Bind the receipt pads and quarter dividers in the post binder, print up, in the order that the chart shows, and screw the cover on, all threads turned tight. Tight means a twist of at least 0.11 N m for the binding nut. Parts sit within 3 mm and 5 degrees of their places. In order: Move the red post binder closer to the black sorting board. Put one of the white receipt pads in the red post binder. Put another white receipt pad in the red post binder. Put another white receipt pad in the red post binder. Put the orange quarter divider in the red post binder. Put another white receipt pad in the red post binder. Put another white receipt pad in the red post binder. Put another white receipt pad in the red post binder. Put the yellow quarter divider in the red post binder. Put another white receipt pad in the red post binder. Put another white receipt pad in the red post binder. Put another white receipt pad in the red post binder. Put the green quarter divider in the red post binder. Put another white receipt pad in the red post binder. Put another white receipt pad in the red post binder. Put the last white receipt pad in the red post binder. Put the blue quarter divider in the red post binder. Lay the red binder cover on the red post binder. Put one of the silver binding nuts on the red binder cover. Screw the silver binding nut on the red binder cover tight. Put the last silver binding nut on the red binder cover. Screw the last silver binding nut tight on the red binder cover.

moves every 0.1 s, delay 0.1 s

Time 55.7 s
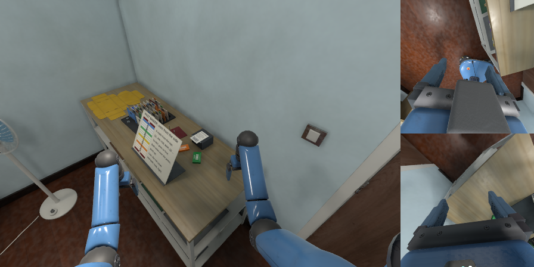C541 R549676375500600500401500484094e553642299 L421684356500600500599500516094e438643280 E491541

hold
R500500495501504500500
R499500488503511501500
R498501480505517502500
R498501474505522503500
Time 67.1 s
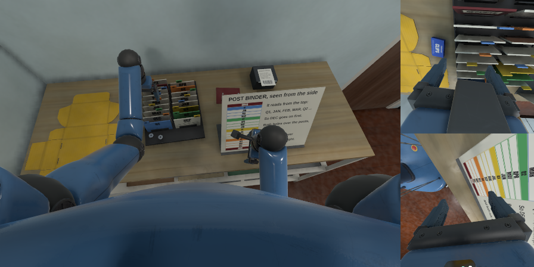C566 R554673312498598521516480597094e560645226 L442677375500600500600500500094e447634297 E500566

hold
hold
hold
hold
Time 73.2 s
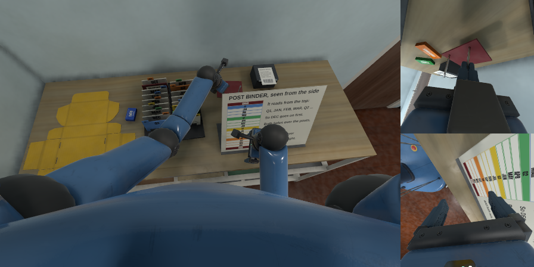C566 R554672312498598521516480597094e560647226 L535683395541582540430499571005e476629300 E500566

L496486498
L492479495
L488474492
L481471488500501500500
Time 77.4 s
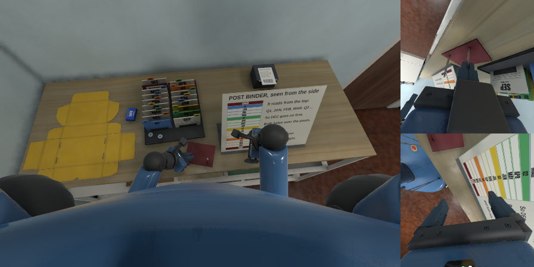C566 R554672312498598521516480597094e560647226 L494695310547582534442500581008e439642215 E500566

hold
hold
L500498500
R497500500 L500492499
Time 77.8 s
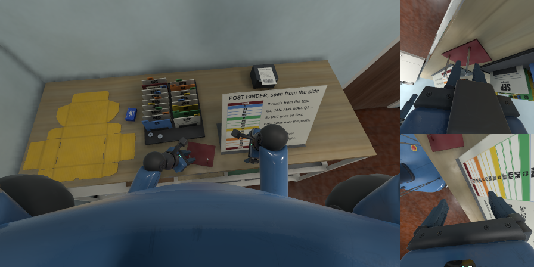C566 R554672312498598521516480597094e560647226 L494695310547582533442500581030e439642215 E500566

R494501500499499501500 L500484499
R491501500498498501500 L500474500
R490501500498498501500 L499467501500501501500
R489502501499498501500 L497470504502506504500
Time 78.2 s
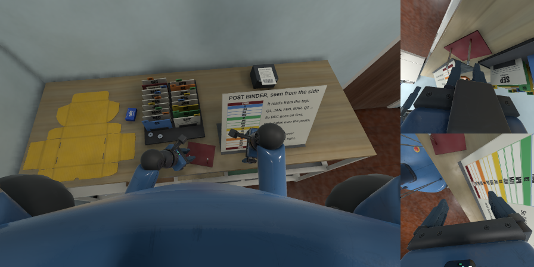C566 R551672312497598519514481597094e561647228 L494686310547582534442500581030e439642215 E500566

R488502501499498502500 L495477508505513507487
R487502501498498502500 L493483512507519510500
R486502501498497501500 L492486514508523512500
R486503501498498501500 L491490516509525513500
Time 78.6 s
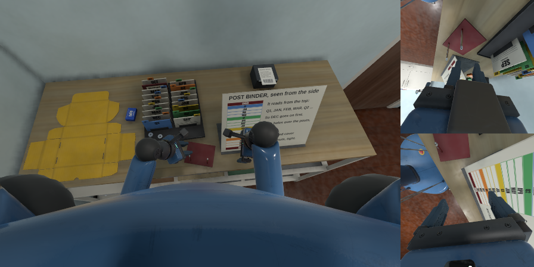C566 R545673312495598517511484598094e562647230 L491677314544585530462487592030e442644220 E500566

R486503501498498502500 L490492517509527513500
R485502501498498502500 L489494517509529514500
R485502500498498501500 L489495517509530514500
R486502500498499501500 L490496517509531514500
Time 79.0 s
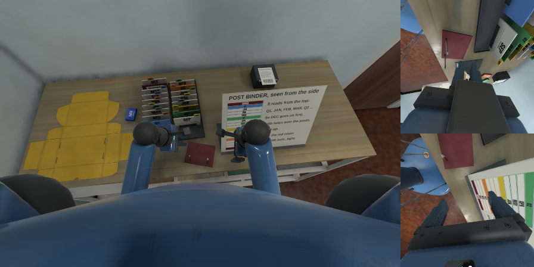C566 R539674312492599513509487599094e562648233 L487673321538589525507470595017e447648231 E500566

R486502501498499501500 L490497518508532514500
R486502501498499501500 L490498518508532513500
R485503501498499501500 L490498517508533513500
R485502501498500501500 L489498517507533513500
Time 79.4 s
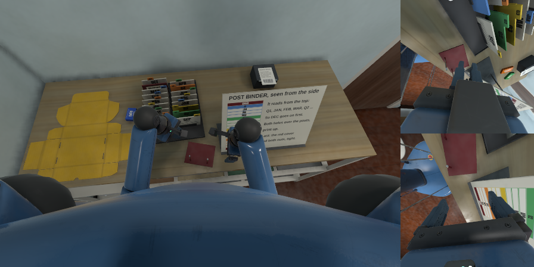C566 R532676313491599510507490599094e563648237 L482672329530593520556465575017e450649244 E500566

R486502501 L489498517506533512500
R486502501499500500500 L490499516506534512500
R486502501498500500500 L490500515506534512500
R486502501 L489500515505534512500
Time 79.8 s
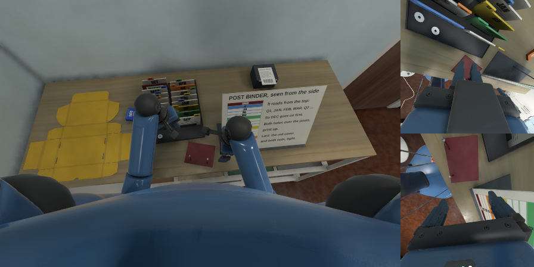C566 R526677313491599508507493599094e562649240 L478672336522596516591474533017e452649254 E500566

R486503501499501500500 L488499515505535511500
R485503501499501500500 L488500515504535511500
R486502501499501500500 L488501514503534511500
R487502501499502500500 L488500514503534510500
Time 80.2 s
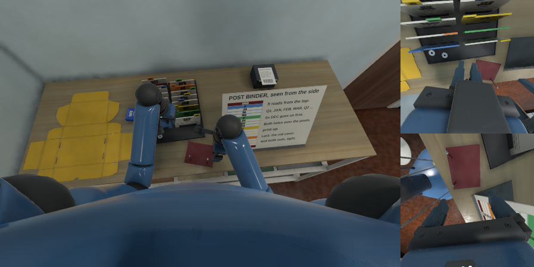C566 R520678314491599506508494599094e561649244 L472672343513598513598490480017e453648263 E500566

R486502501 L488500514502535510500
R486502501500502499500 L488501513501534510500
R487502501500502499500 L488502513501533509500
R487502501499502499500 L488502513500533508500
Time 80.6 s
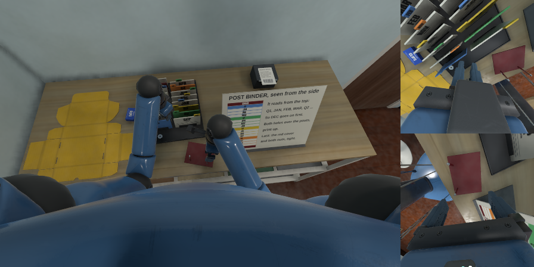C566 R514679314493600506511495599094e559649248 L467672349504599511575504434017e454647269 E500566

R487502501 L488502513499531507500
R488502501500501499500 L490503512498528505500
R489502502500502499500 L492504511497525504500
R489502502 L494505510497520503500
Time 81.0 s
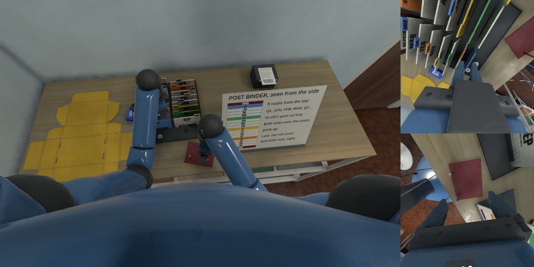C566 R508680315494600505514495599094e557649251 L462674354499600508538507408017e454645275 E500566

R490502501500502500500 L497505510497516501500
R492501501 L499505509498511500500
R494501501500501499500 L500505507498507499500
R497500500
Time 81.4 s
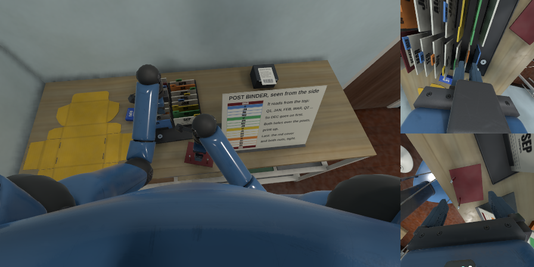C566 R504681315495600505516495599094e555649253 L461676358499600504516504401017e454643280 E500566

L500500501
hold
hold
hold
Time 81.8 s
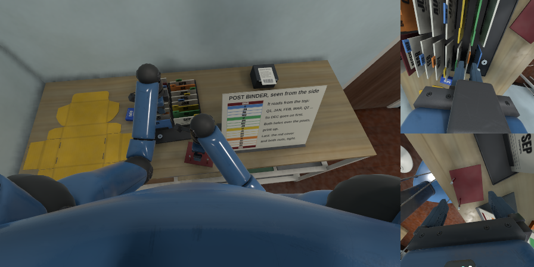C566 R504681315496600505516495599094e554649254 L461677359500600503515503401017e454643282 E500566

hold
L500503499
L500508499
L500515499
L500520499500500501500
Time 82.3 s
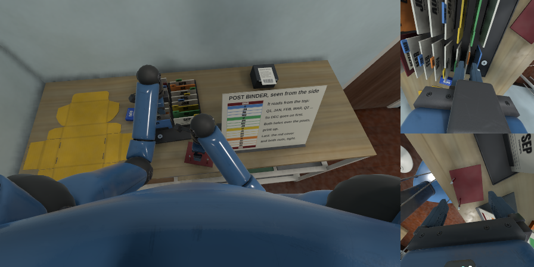C566 R504681315496600505516495599094e554649254 L461679359500600503515503401017e454643281 E500566

L500522499
L500522500
L500516499
L500509499500500500483
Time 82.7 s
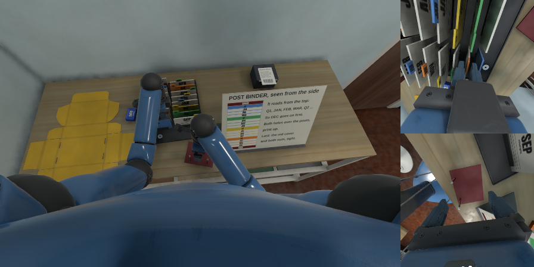C566 R504681315496600505516495599094e554649254 L461688359499600502515503401017e454644279 E500566

L500504499
hold
hold
hold
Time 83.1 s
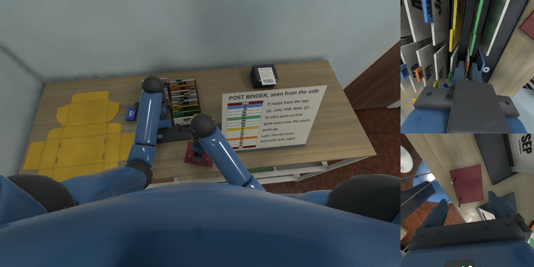C566 R504681315496600505516495599094e554649254 L461691358499600502515503401017e454644278 E500566

hold
hold
hold
R499499501502493502500 L500495500
R498498503505486503500 L500489500
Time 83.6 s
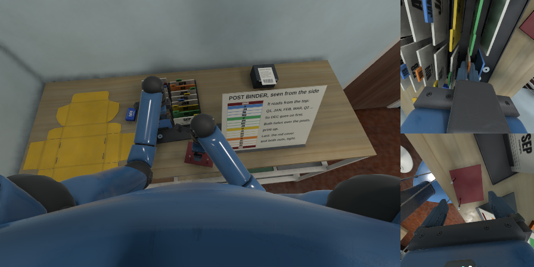C566 R503681315495600506515495599094e554649254 L461691358499600502515502401007e454644278 E500566

R498496504507481504500 L500481500
R498496504508477505500 L500475500
R497495506509474505500 L500474500
R496495506510473505500 L500476499501500500500
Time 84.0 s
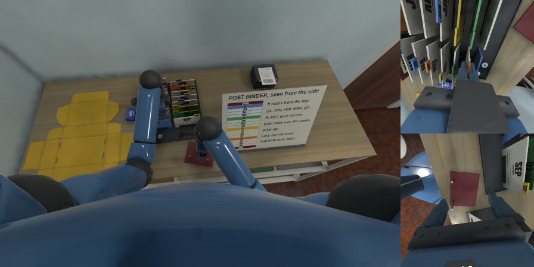C566 R503680317487598512489486598094e557649251 L461683358499600503515503401007e454643279 E500566

R494494507512472505500 L499472499505503502500
R494493507513472505500 L498467499510504504500
R494492506513472504500 L500464498514497502500
R493492505514471504500 L505463497515487497500
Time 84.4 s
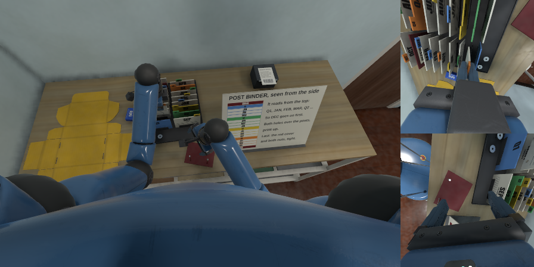C566 R500677320471593521448466578094e560649246 L460668358496599514512514402007e454644278 E500566

R492491505515472504500 L510465496513478490500
R492491506516473504500 L514471494509472482500
R492491506517474503500 L519482489502472476500
R492491506517475503500 L521494483496475471500
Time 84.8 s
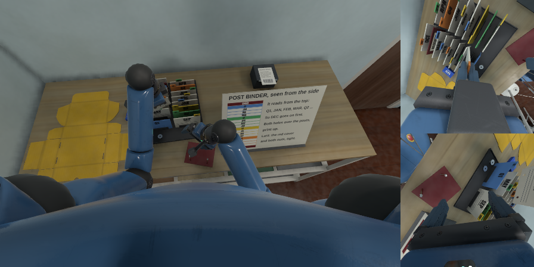C566 R496673323455585527424448540094e562649243 L465654356507595531549524416007e454645274 E500566

R492490505517477503500 L523504478491479468500
R491490505517480503500 L524511475488482467500
R491491505516483503500 L523514475486484466500
R492492506515487504500 L521516476485486466500
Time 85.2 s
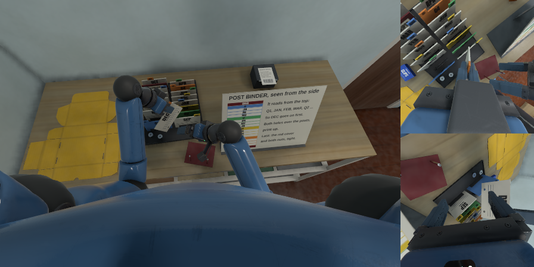C566 R493669325442576531420440498094e563649241 L476657346542587525575482436007e451648265 E500566

R494493507512494505500 L518514480483486468500
R495496508508500505500 L514510484482486471500
R494501506504501504500 L508505491488492482500
R494504504 L502502497496498494500
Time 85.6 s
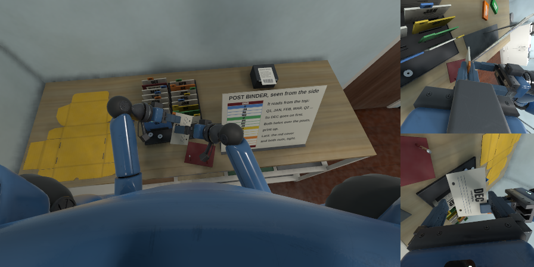C566 R490666329435566537425436483094e564648238 L483662338573566518567436462007e450649253 E500566

R496503502
hold
R500500500
hold
hold
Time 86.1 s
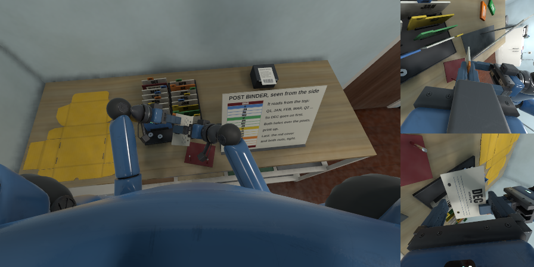C566 R488668329434565537426435482094e564649239 L483662338574565517566434463007e450649252 E500566

R498502502
R495505503
R493507504501500500500
R492507504501500500460
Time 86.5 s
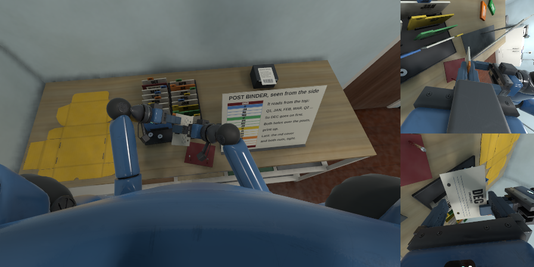C566 R487669330434565537426435483094e563649240 L483662338574565517566435463007e450649252 E500566

R495504503500500500460
R499501501500500500460
hold
hold
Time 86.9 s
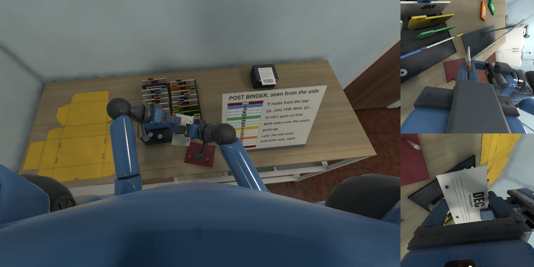C566 R485671331434565538426436482094e563649241 L483662338574565517566435463007e450649252 E500566

hold
hold
R500500500500500500490
R500500500500500500490 L500500500500500500513
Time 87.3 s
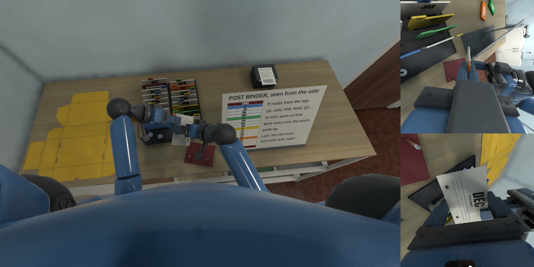C566 R485671331434565538426436482089e563649241 L483662338574565517566435463007e450649252 E500566

R500500499500500500490
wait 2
R500499500
hold
L500499500
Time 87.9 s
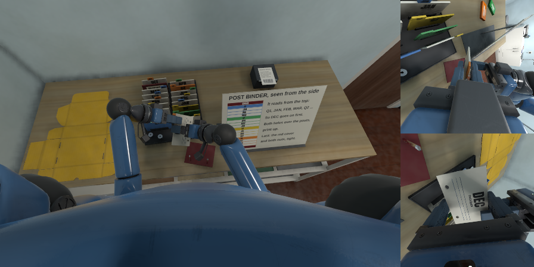C566 R485671331434565538426436482089e563649241 L483662338574565517566435463020e450649252 E500566

R501501500 L497496499
R503502501 L492493498
R505504501 L487489497
R506505501499501500500 L484487497
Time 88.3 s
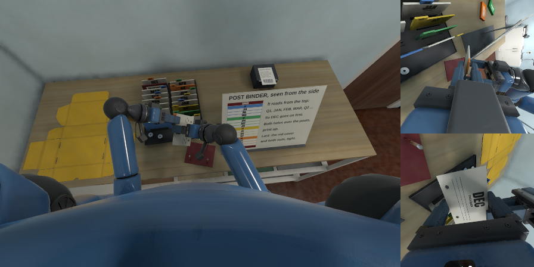C566 R486671331434565538426435482089e563649241 L481660337574565517566435463020e450649253 E500566

R507508501493506500500 L484492503502504504500
R508510500487512499500 L485499511505508509495
R509512499482517499500 L486506518506511513500
R510513498479521498500 L487511523507513515500
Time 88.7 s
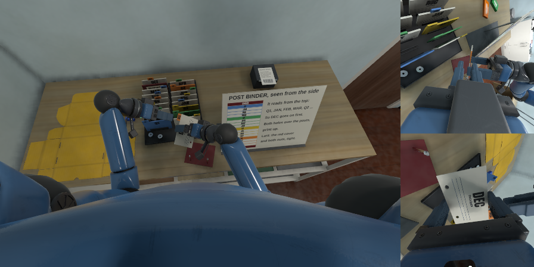C566 R489675332439571537424435501089e563649241 L474658340569570515568443454020e449649258 E500566

R510513497478524497500 L487513526508515517500
R509512496478526497500 L487515528508516518500
R509511495478528496500 L486516529507517518500
R509511493478530495500 L486516531506519518500
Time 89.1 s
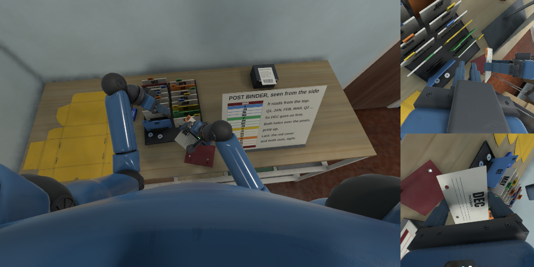C566 R494681330455584530432446549089e561649245 L468664352552585509566466433015e447646271 E500566

R509510493479531494500 L486516531506520519500
R509509493481531493500 L485517531505520519500
R508507493482532492500 L485516531504520518500
R507506492484532492500 L485514530503519517500
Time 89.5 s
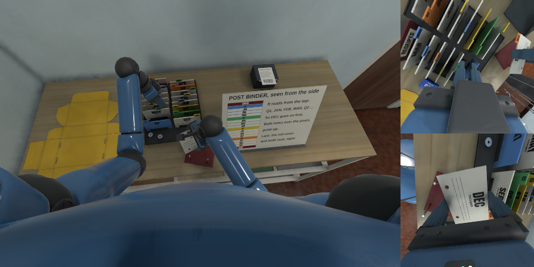C566 R498686327476595519461473588089e557649251 L461672365529596503548488413015e448641286 E500566

R506505492486530491500 L485513528502518516500
R504504493487528491500 L487512526502518514500
R503503494490524492500 L489509522501516512500
R503502495492519494500 L491507517501512510500
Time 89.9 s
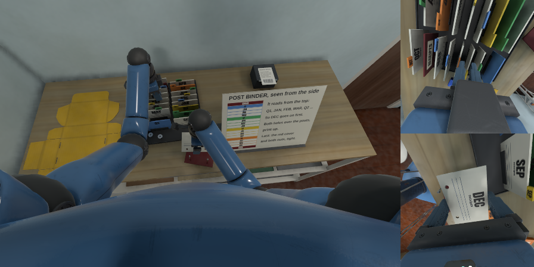C566 R500688324495600505503495600089e551648258 L455677377507600500523498403015e451634298 E500566

R502501497496511497500 L495503509501506506500
R500500499499504499500
L500499500
L500500500500500500500
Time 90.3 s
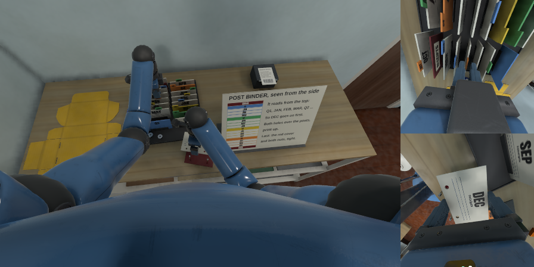C566 R501688323500600500517500599089e548648261 L453679381500600500515500401015e452632302 E500566

hold
hold
R504500493 L500503500
R507500485 L499506500
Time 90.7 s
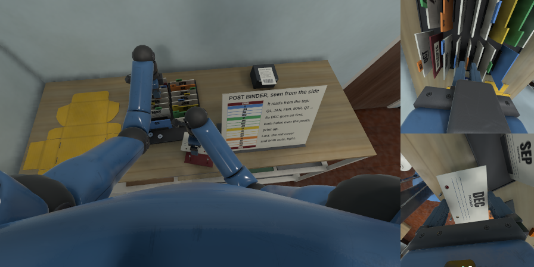C566 R501688323499600500517500599089e549648261 L453679381500600500515500401015e452631302 E500566

R507499483 L500512499
R506499486499500499500 L500517499
R505502491 L500520499
R502504495 L500519500
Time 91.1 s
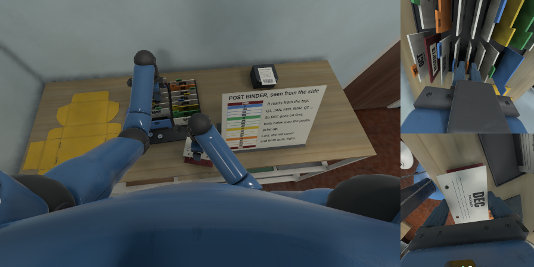C566 R504688316500600500517500599089e552649257 L453685381500600500515500401015e452632302 E500566

R501504498 L500514501
R500505499 L500508501501500500485
R500506500 L500503500
R500505499 L500500499500500500500
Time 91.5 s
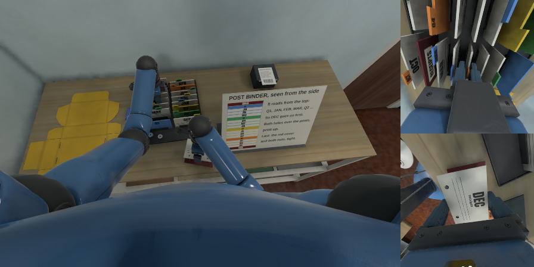C566 R504691315500600499517501599089e553649255 L453691381500600500515500401015e452632301 E500566

hold
R500500500
hold
hold
hold
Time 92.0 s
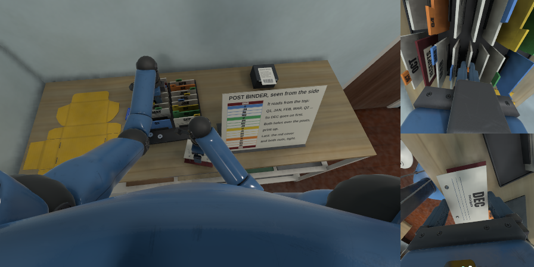C566 R504692315500600499517501599089e553649255 L453691381500600500515500401007e452632301 E500566

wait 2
R500510500
R500522500
R501530500 L500500500
R500532500
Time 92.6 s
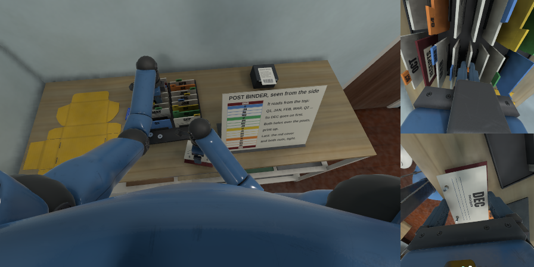C566 R504696315501600499517501599089e554649254 L453691381500600500515500401007e452632301 E500566

R500525500
R500515499500500500510
R500507499
R500502500
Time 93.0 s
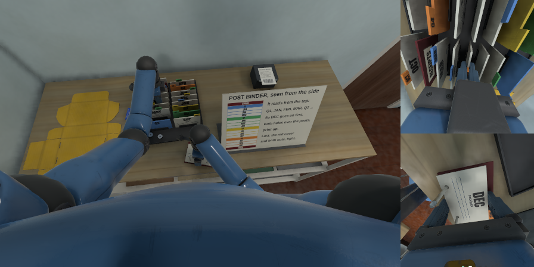C566 R504707315501600499517501599089e554649254 L453691381500600500515500401007e452632301 E500566

hold
R500498500 L500499500
R500494500 L500495500
R500490500500499500500 L500489500
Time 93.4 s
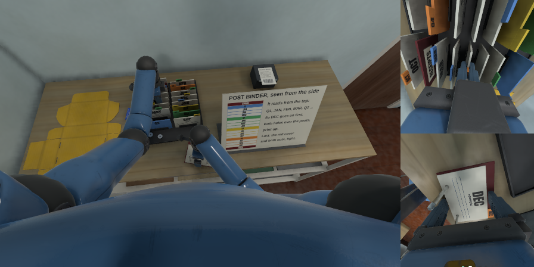C566 R504708315501600499517501599094e554649254 L453691381500600500515500401007e452632301 E500566

R498486499501495502500 L500481499
R495483499501491505500 L500474499
R494482499502487507500 L500466500
R493481499503484509500 L500460499501500500500
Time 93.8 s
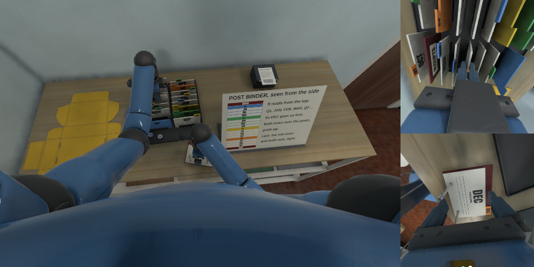C566 R503702315497600500509500600094e555649253 L453683381500600501515500401007e452632301 E500566

R491480500505480511500 L501460495507498504500
R490478501507477512500 L502463489514495507500
R491478501510474512500 L508466481516488502500
R491478502513471512500 L514470474515481494500
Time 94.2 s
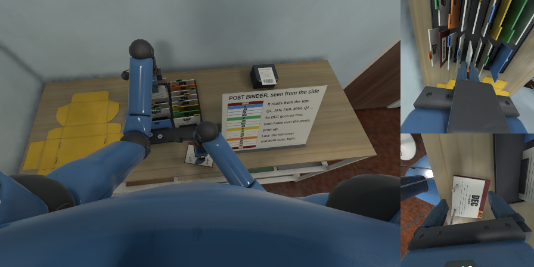C566 R499693315481598504480492598094e558649249 L453666379495599512518513402007e453635296 E500566

R491479504516470510500 L520476467510476485500
R492479506519469509500 L525483463505474477500
R493480507522469508500 L527491460499474472500
R493480507524470507500 L527498458495476469500
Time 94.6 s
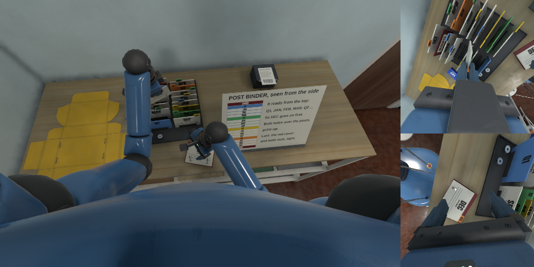C566 R495684317461591513443465574094e561649245 L462655366507596528553520417007e453642283 E500566

R493480507525471506500 L528507456490479468500
R494480507526473505500 L527513457485482468500
R494481508527476503500 L525516461484485468500
R493483508527479502500 L523518466485486468500
